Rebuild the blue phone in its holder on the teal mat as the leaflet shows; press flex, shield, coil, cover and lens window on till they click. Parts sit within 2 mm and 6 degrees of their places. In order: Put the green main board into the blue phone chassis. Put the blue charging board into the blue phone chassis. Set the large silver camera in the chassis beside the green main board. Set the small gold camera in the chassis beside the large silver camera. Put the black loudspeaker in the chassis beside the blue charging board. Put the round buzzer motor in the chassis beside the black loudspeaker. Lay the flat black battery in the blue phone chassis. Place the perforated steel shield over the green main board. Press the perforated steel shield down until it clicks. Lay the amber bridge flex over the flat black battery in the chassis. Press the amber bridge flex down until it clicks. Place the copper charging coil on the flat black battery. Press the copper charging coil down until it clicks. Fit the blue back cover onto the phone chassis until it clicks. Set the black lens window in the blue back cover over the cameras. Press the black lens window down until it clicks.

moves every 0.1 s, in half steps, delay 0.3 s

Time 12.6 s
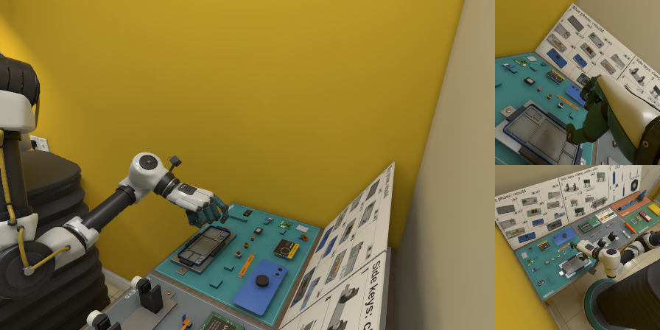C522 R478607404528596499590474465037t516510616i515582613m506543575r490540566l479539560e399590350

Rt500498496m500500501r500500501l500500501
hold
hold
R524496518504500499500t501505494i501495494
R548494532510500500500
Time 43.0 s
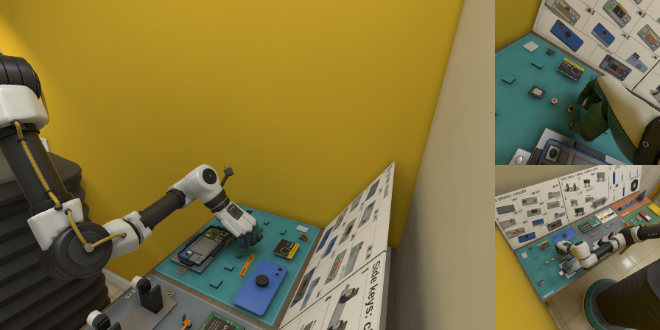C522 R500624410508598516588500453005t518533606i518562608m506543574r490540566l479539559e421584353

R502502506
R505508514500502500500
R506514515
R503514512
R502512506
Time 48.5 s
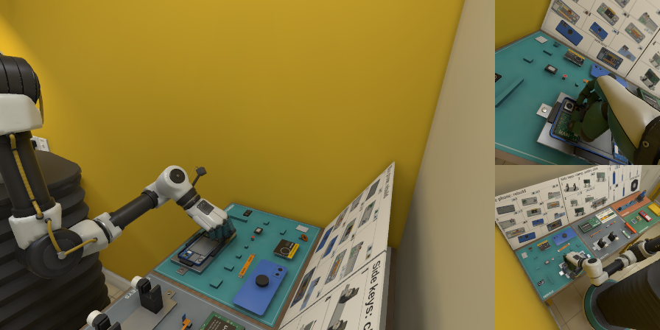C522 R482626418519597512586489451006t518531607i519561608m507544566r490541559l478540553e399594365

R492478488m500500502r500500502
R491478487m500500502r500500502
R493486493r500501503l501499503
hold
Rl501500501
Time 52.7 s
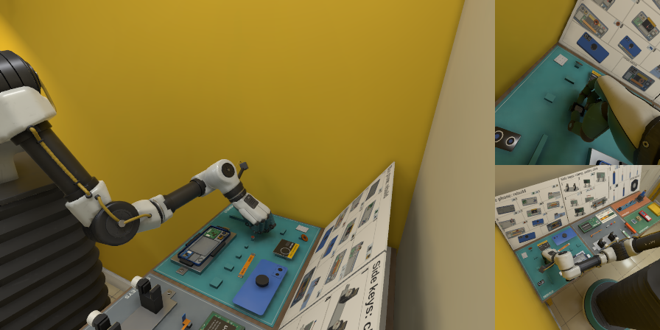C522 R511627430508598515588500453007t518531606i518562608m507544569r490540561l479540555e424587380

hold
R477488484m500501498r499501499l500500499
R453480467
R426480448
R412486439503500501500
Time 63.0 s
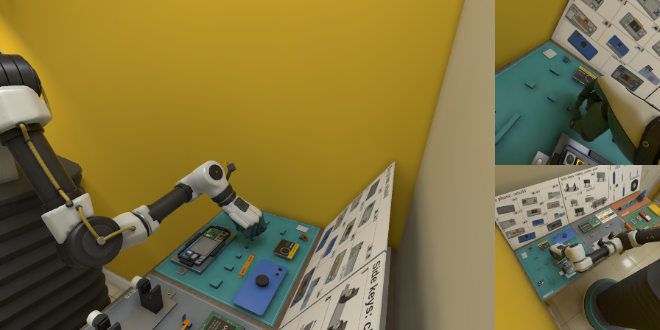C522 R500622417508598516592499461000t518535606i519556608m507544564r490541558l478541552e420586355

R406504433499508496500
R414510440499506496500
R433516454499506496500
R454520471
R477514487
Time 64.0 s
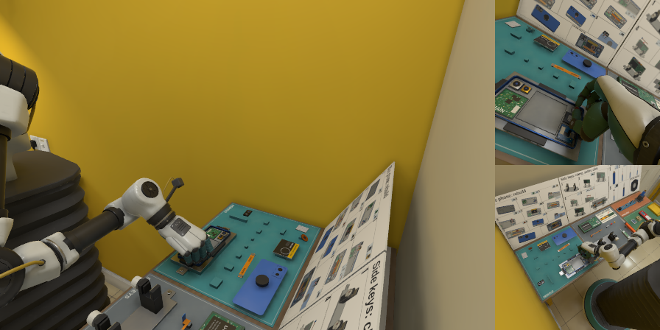C522 R470624394516597516588493453000t518535606i519556608m507544564r490541558l478541552e398579330

hold
R501498504
hold
hold
hold
R498500504
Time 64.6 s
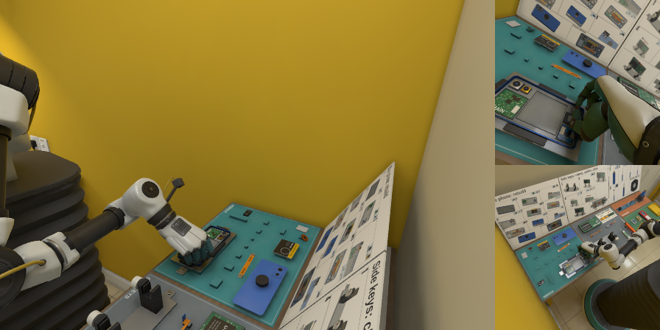C522 R471624394516597516588493453000t518535606i519556608m507544564r490541558l478541552e398580330

R499502503
R499502503
R499502503
hold
hold
hold
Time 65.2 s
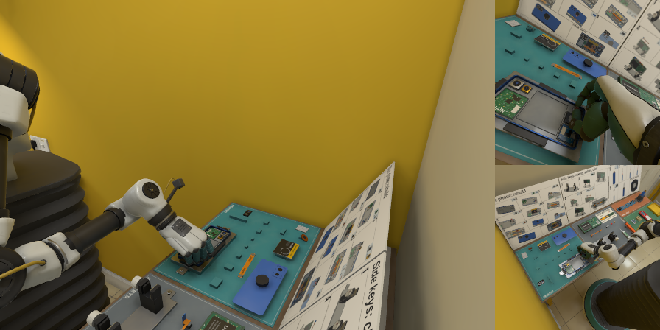C522 R471625394516597516588493453000t518535606i519556608m507544564r490541558l478541552e397580330

hold
hold
hold
R501498504
hold
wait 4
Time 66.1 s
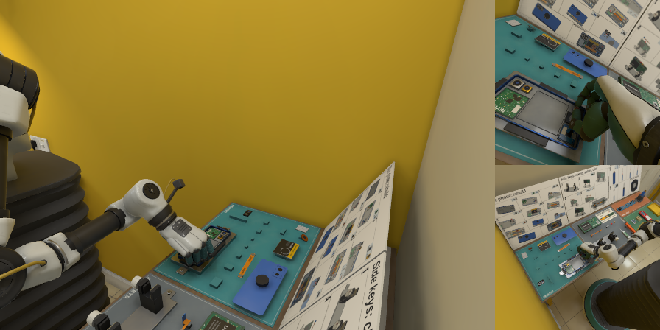C522 R471625394516597516588493453000t518535606i519556608m507544564r490541558l478541552e397580331

hold
Rt500502499i500498499
Rt501500500i500499500
Rt500498500i500502500
Rt500496501i500504500
Rt500497500i500506500m500500502r500500501l500499501
Rt499500500i499504500m500499505r500500502l500498503
R499496503m500499507r500499506l500499503
R499492503t500501500m500500506l501498503
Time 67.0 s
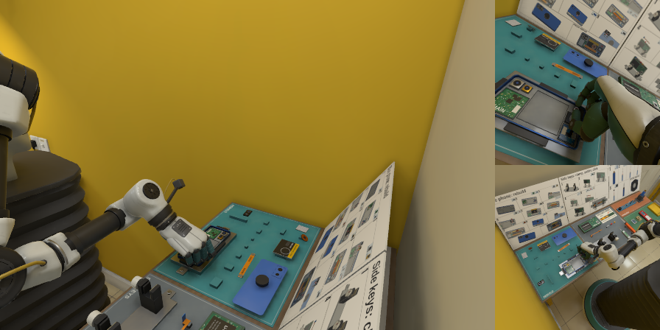C522 R471625394516597516588493453004t518532607i519559608m507544565r490541558l478541552e397580331

R497484499m500500504r500500504l501498503
R497476495r500500502l501499503
R494470492m500500502r500500502
R494468492
R495476496r500500501l500501501
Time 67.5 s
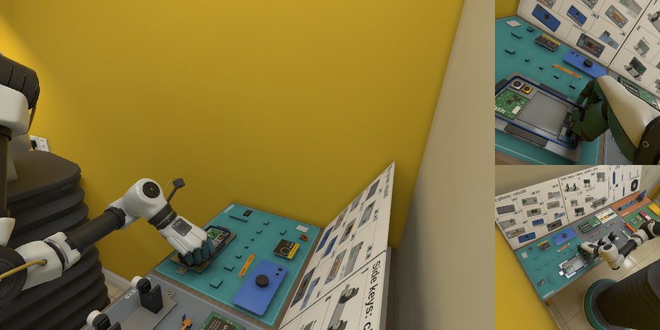C522 R471623394516597516588493453005t518533607i518562608m507543573r490540564l479538557e399579329

R497486499
hold
Rl500500501
hold
hold
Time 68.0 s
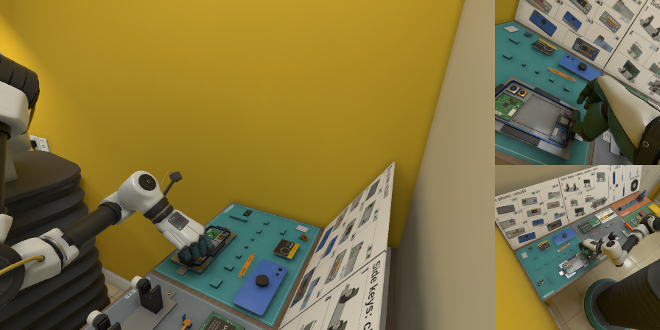C522 R470618392516597516588493453005t518533607i518562608m507544574r490540566l479539559e402575325

Rt500497504i499504506m499500504
Rt500485514i499517515m499502520
Rt501472517i501531516m497529543
Rt499465512i504535508m499552544
Rt499472503i506524500m501555526
Rt497484499i505511498m503533506
Rt498493498m502516499
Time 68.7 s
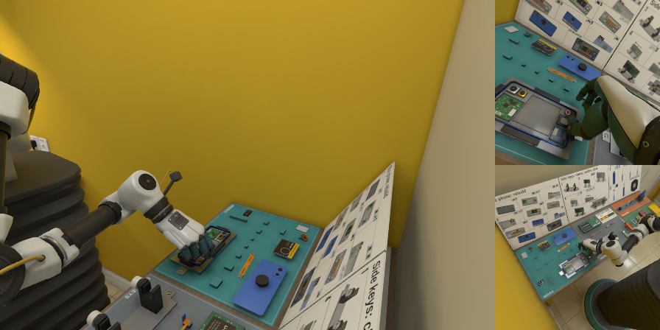C522 R470618392516597516588493453047t518511623i517588626m504558611r490540566l478539560e402575325

hold
Rm500503500
R509494506t500514501i500490500m500489500
R535484513497500502500t500517501i500488500m500487500
R567478520494502506500t500514501i501488500m500488500
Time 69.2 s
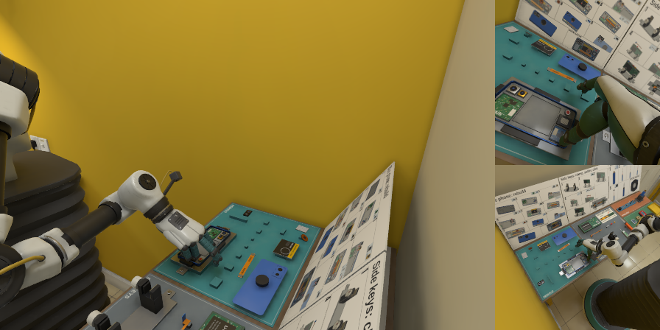C522 R470618392516597516588493453096t515488623i523605625m506606625r490540566l478539560e402575325

R597480526491502508500t500512500i501488500m500488500
R614486529491502508500t500513500i500487500m500488500
R621490532490502510500t500506500i500489500m500488500
R619494533490502510500t500504500i500495500m500495500
R619498533490500510500t500503500i500497500m500495500
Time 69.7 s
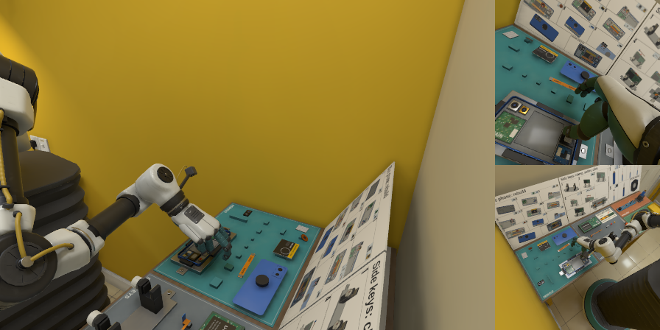C522 R484616395512599512588495453063t515509625i524586625m506588625r490540566l478539560e422572331

R618502531491500508500m500499500r500500499l501500499
R617506530491500508500t500501500m500498500r501500500l501500500
R604510526492502506500t500502500i500498500m500498500r500500499
R582516522493500504500t499500500i500499500m500499500r500500501
R552516516494500502500i500501500
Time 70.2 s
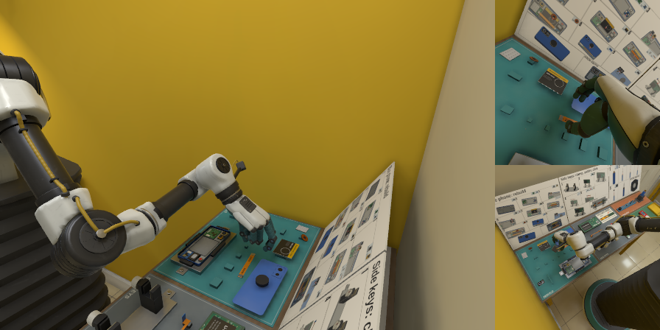C522 R513616402503600504588499452046t515516625i524577625m506578625r490540566l479539559e435576356

R523510509i500501500
R505502504499500498500
hold
hold
hold
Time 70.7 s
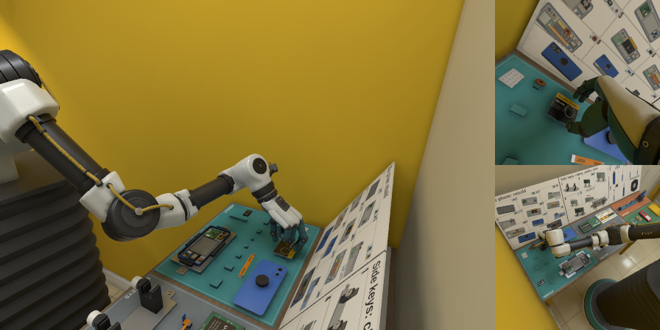C522 R528619406499600500587500451046t515516625i524577625m506577625r490540566l479539560e440576371

hold
hold
R496496498
hold
hold
hold
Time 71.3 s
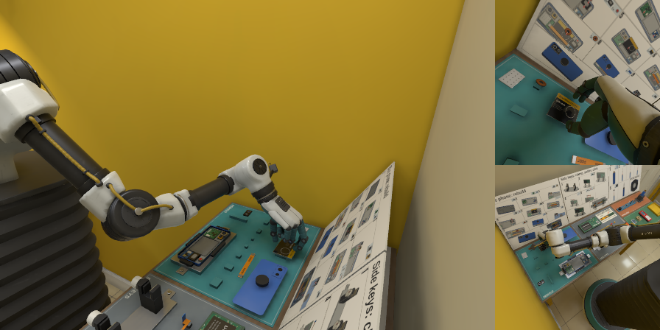C522 R528619406500600500587500452046t515516625i524577625m506577625r490540566l479539560e440576371

R501506509
R506516515
R506522515
R501518509
R499508503
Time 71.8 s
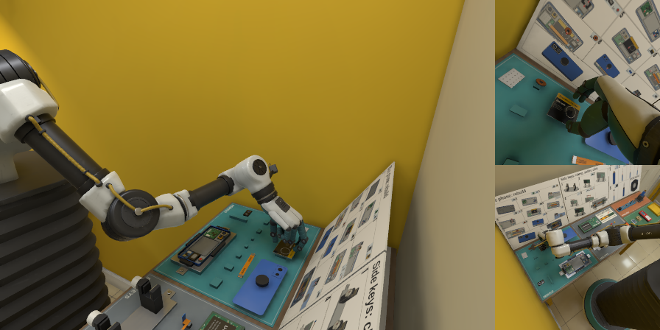C522 R529621407500600500587500451046t515516625i524577625m506577625r490540566l479539560e440577373

R497502499
Rt501500500
hold
hold
Rt500505500i500495500m500495500
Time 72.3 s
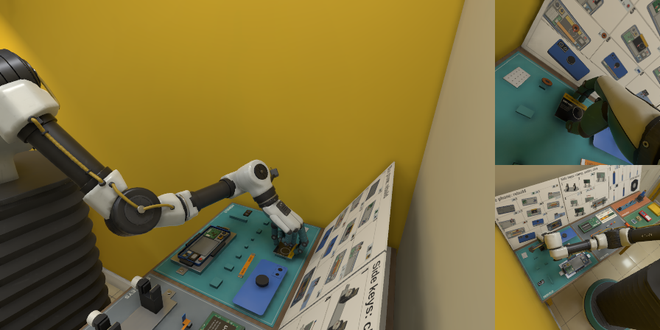C522 R529623408500600500587500451046t515516625i524577625m506577625r490540566l479539560e439577375

hold
Rt500505500i500495500
Rt500505500i500495500m500499500
Rt500505500i499500500
Rt500504499i500498499m500497499r500500499
Rt501508498i499496499m500495499r500500497l500500498
Rt501509498i500495499l500500497
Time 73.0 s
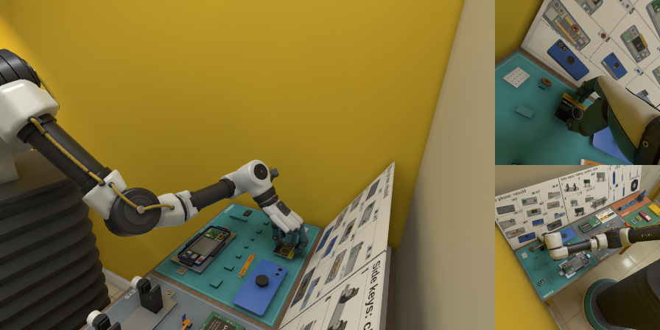C522 R529623408500600500587500451039t515520625i524573626m507576626r490540566l479539560e439577375

R497498499r500500497
R497494499r500500497l501500497
R498486501r500500497
R498476501
R498474501r500500497l500500498
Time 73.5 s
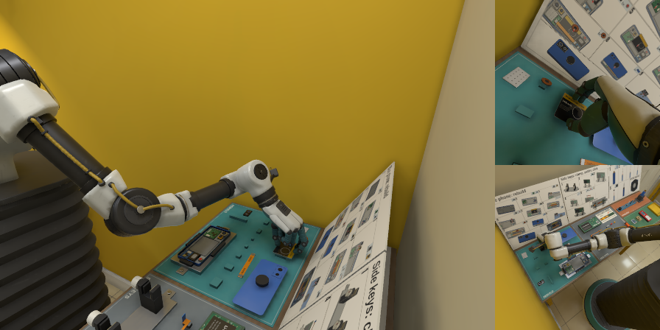C522 R529623408500600500587500451039t515520624i524573625m507576626r490540562l479539556e439577375

R497482499
Rr500501497l500500498
hold
Rl500501499
R494494502r499501499l500501499
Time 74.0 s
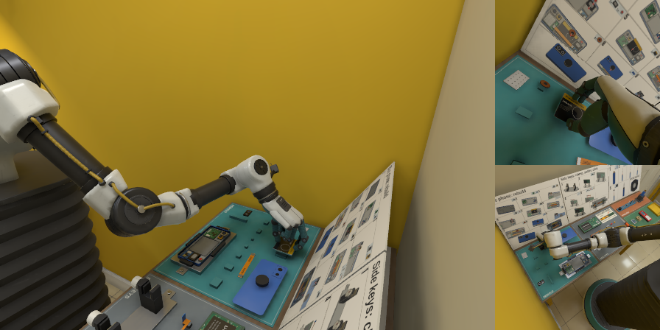C522 R529620408500600500587500451039t515520624i524573625m507576626r491540558l479539553e440577374

R477482501
R454472500
R425470500r500501499l500501499
R405476502
R391484504
R391490504498500501500
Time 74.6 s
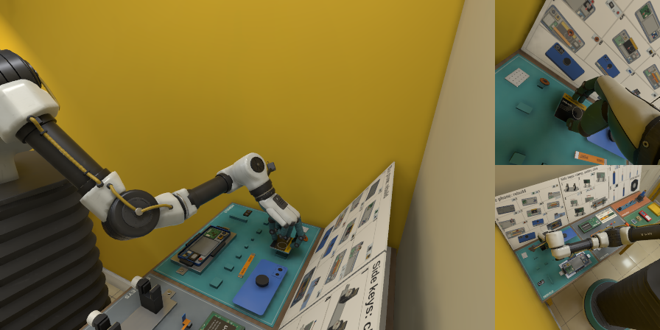C522 R524617408500600500587500451039t515520624i524573625m507576626r490541557l479540552e437578369

R391496504
R389498503
R390502505
R391506504
R399510504
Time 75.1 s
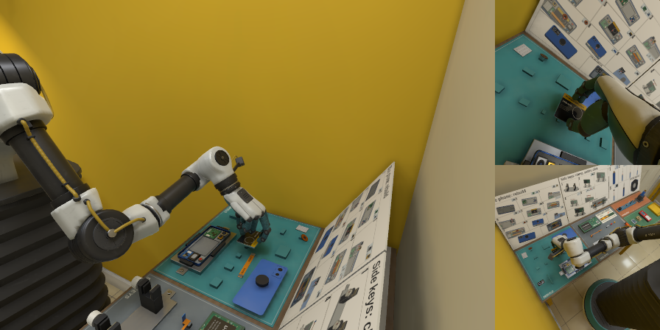C522 R499614408501600499587499452039t515520624i524573625m507576626r490542556l478541551e424585360

R410516503
R433520504
R456522503
R478514503
R491506501
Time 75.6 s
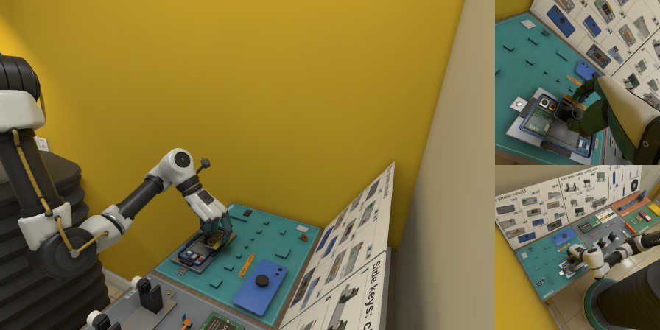C522 R477617409500600499587499451039t515520624i524573625m507576626r490542556l478541551e406591361

hold
hold
hold
hold
hold
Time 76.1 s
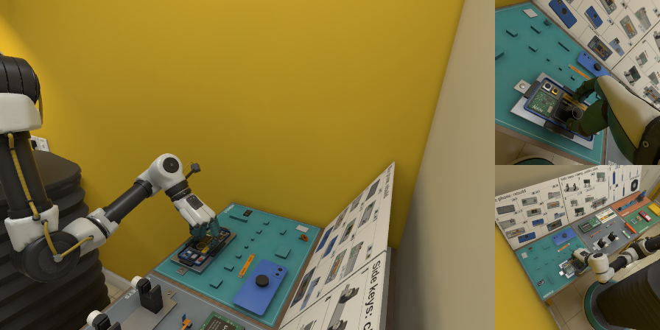C522 R471620409500600499587500451039t515520624i524573625m507576626r490542556l478541551e399593362

R499498503
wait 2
R499496503
R499496503499500498500
hold
R498500501
R499502503
hold
R498502501
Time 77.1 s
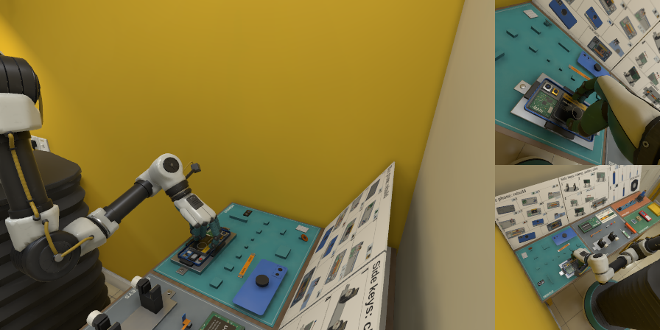C522 R471620409501600499587499452039t515520624i524573625m507576626r490542556l478541551e399593362

R498502501
R498504501
R498502501
hold
hold
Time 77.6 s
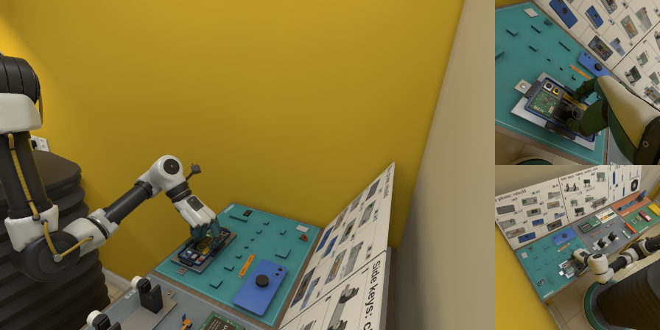C522 R471621409501600499587499451039t515520624i524573625m507576626r490542556l478541551e399593362

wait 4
Rt501508499i499496500r500501500
Rt501503499i499499500m499498499r500499504l500500503
Rt501498500i500503500m499500499r500498508l501498507
Rt500497500i500504500m500501500
Rt500496500i500504500r500500504l500499502
Ri500502500m500501500r500500502l500500502
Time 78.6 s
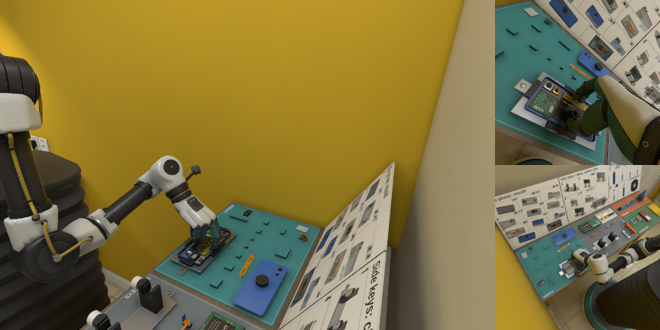C522 R471622409501600499587499451039t515520624i523573625m506576626r490541558l478541553e398593362

R499496503t501497500r500500502
R499492503
R496484498t501500500r500500501l500500501
R490474490t500501500
R489474488
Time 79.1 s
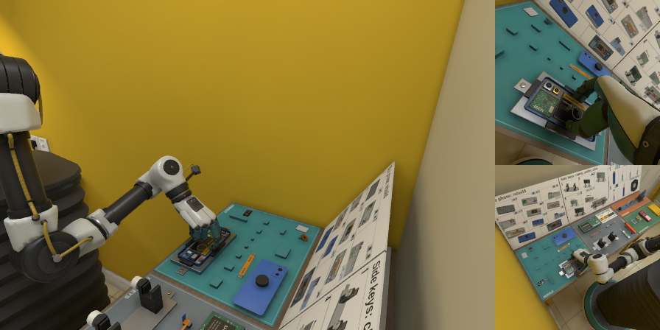C522 R471622409501600499587499451046t515516624i524577625m506577625r490540565l479539559e399593362

hold
R496494498
hold
hold
hold
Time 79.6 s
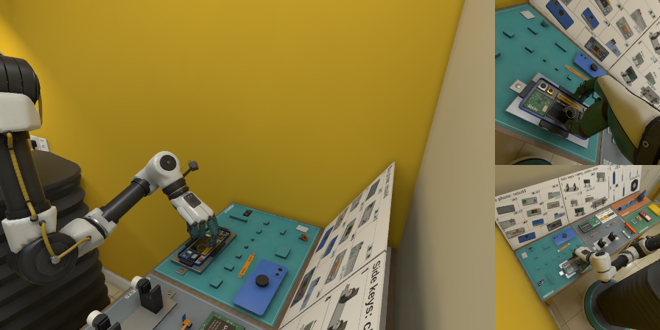C522 R470618407501600499587499452045t515517624i524577625m506577625r490540566l478539559e399593360

Rt499497501i499504501m500496498
Rt499488502i497514502m499480487
Rt500479500i495522500m499472472
Rt500477498i494522497m500474459
Rt501483497i495513496m501488466
Rt500491498i497506498m501496483
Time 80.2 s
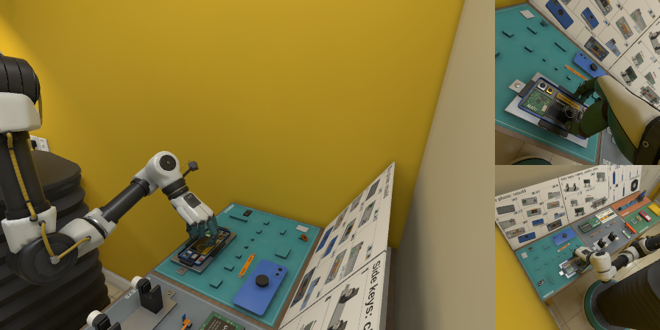C522 R470618407501600499587499451051t515508626i522588627m505562616r490540566l478539559e399593360

Rm501499494
Rm500500497
hold
R504496502t500506502i499494502
R527490511502500499500t500512502i499488502m500500499
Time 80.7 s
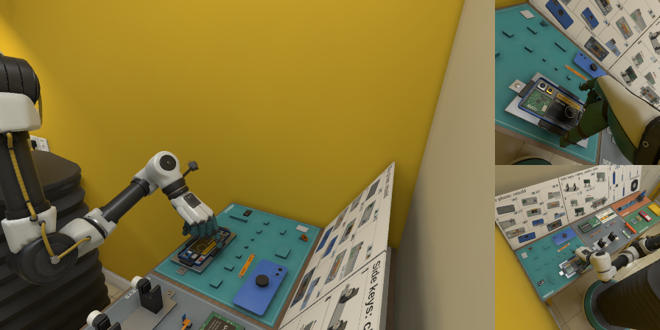C522 R470618407501600499587499451072t515487623i516606624m506543576r490540566l478539559e399593360

R552486520507498496500t500511501i500488501
R582488532511496495500t500511499i500489497
R600494536513494494500t500508494i500490490
R609498540514494493500t500510489i501487483
R611500539514494493500t501511484i501490486
